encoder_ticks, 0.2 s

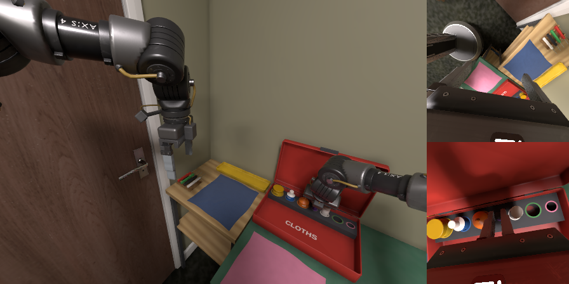R joints 96 25 -114 76 -62 -24 -14, 719 -306 73, 52 -25 -82, -43 -90 0, 14. L joints 144 20 -123 102 -69 47 75, 484 191 363, 0 0 -100, 100 0 0, 110. Torso joints 686. Base. Camera 139 20 612, 87 20 -45, 22 -98 0
3136,2336,747,2913,1346,1776,1889,14,3691,2276,645,3207,1259,2583,2905,110,686,0,0,2048

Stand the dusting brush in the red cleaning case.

3135,2335,747,2911,1346,1776,1890,29,3691,2276,645,3206,1259,2583,2904,110,686,0,0,2048
